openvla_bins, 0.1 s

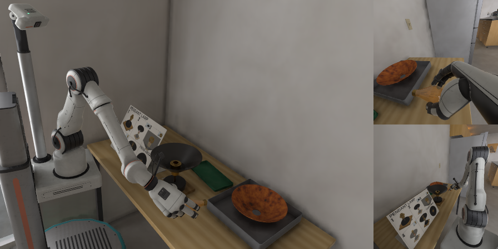R 10 347 1155, 48 52 71, 62 38 -69, 53, tips 21 28 176, 34 101 178, 9 103 178, -14 58 83, -30 58 75. Camera 905, 8 -91 -42

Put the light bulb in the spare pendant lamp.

130 118 125 124 122 128 71 128 128 128 128 128 128 128 128 128 127 128 127 128 128 126
